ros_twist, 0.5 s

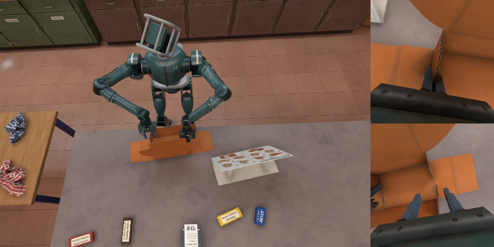R 512 -119 130, 33 5 -94, 14 -99 0, 56. L 543 133 18, 53 2 -85, 4 -100 0, 4. Base. Camera 1012 161 1414, -42 -3 -91, 2 100 -4

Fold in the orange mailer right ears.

right_twist: {linear: {x: 0.020, y: -0.005, z: -0.155}, angular: {x: 0.03, y: -0.14, z: 0.01}}
right_gripper: {position: 0.056}
left_twist: {linear: {x: 0.000, y: 0.000, z: 0.000}, angular: {x: 0.00, y: 0.00, z: 0.00}}
left_gripper: {position: 0.003}
cmd_vel: {linear: {x: 0.000, y: 0.000}, angular: {z: 0.000}}
